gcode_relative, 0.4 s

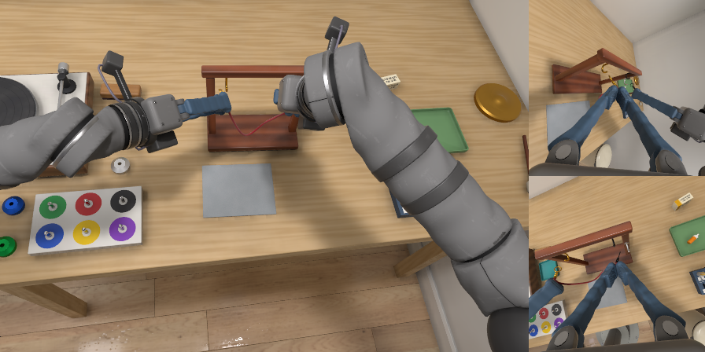R 687 -128 208, 51 15 -85, 19 -98 -7, 0. L 651 -5 216, 71 -56 -42, -7 -65 75, 0. Camera 254 -109 750, 47 1 -88, 20 -97 10

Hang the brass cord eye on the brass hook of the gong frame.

T1 G91 G1 X0.0 Y0.0 Z0.0 A0.0 B0.0 C0.0 S2.9
T2 G91 G1 X16.2 Y1.7 Z-3.0 A0.4 B-1.7 C-7.0 S2.9
